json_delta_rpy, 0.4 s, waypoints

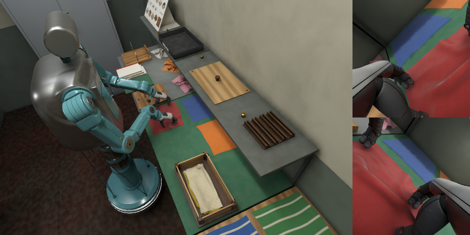R 405 -13 15, 0 0 -100, 100 1 0, 52, tips 15 13 125, 21 80 125, 4 80 125. L 429 168 26, -6 0 -100, -100 0 6, 63, tips 15 -10 124, 21 -87 125, 4 -89 126. Base. Camera 244 -928 1064, 16 66 -73, 93 -36 -12

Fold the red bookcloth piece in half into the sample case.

{"right": {"position": {"x": 0.4, "y": -1.1, "z": -1.1}, "rotation": {"roll": -0.1, "pitch": 0.1, "yaw": -0.2}, "thumb": {"thumb_x": 1.8, "thumb_y": 0.7, "thumb_z": 0.1}, "index": {"index_x": -0.1, "index_y": -0.4, "index_z": 0.1}, "middle": {"middle_x": 0.0, "middle_y": 2.0, "middle_z": 0.0}}, "left": {"position": {"x": -17.1, "y": 0.2, "z": -4.0}, "rotation": {"roll": -0.1, "pitch": -3.4, "yaw": 0.0}, "grip": 0.63, "thumb": {"thumb_x": 0.1, "thumb_y": 0.3, "thumb_z": 0.0}, "index": {"index_x": 0.0, "index_y": 1.1, "index_z": 0.0}, "middle": {"middle_x": 0.0, "middle_y": 3.5, "middle_z": -0.8}}, "base": {"forward": 0.0, "left": 0.6, "turn_left": 0.0}}
